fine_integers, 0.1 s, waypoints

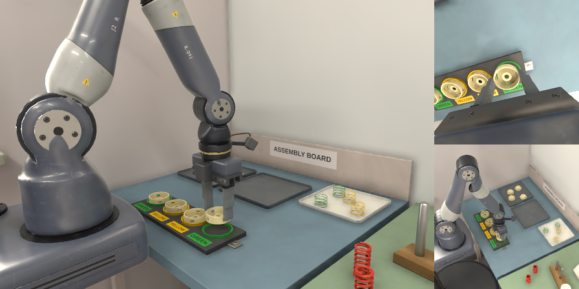R 339 -76 60, 1 1 -100, 0 -100 -1, 54. Base. Camera -101 -600 365, 63 74 -23, 76 -65 -4
33891,-7563,6018,-31365,18,-95,5370,0,0,0

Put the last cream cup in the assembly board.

33347,-7886,5418,-31417,0,7,5184,20,17,-2
